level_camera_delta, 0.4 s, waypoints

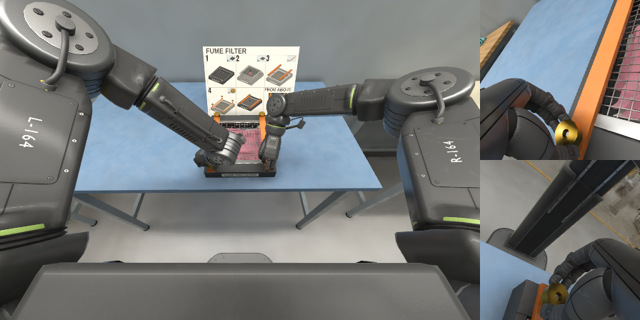R 109 485 320, -1 100 0, -29 0 -96, 20, tips 13 22 104, 20 54 105, 5 56 105, -8 36 47, -18 35 43. L -106 484 317, 0 100 0, 81 0 -58, 21, tips 13 -22 104, 20 -56 105, 6 -54 105, -9 -36 47, -18 -35 43. Base. Head 0 55. Camera 553, 0 82 57, 100 0 0

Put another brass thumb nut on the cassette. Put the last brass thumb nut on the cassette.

R499502500500547500485t501520494i499492498m500490496r500500500l501499501 L500503502500547500485t501486496i499510497m500505498r500501500l500500500 B500500500
